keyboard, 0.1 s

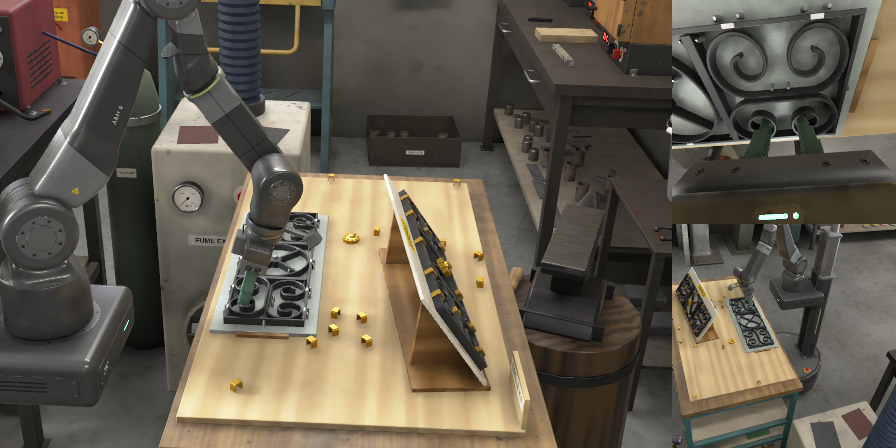R -139 815 1370, -25 97 1, -4 0 -100, 33. Base. Camera 858, 1 44 90, 100 -3 0

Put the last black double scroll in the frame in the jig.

> f2 x13
